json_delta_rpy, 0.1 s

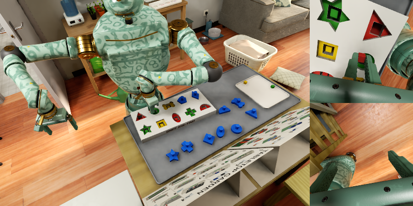R 439 -399 121, 0 0 -100, 1 -100 0, 110. L 380 26 75, -1 0 -100, -95 -31 1, 15. Base. Camera 1004 6 789, -68 5 -73, 17 98 -9

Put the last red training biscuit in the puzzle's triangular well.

{"left": {"position": {"x": -0.5, "y": -16.3, "z": 0.0}, "rotation": {"roll": 0.0, "pitch": 0.2, "yaw": -1.4}, "grip": 0.12}}
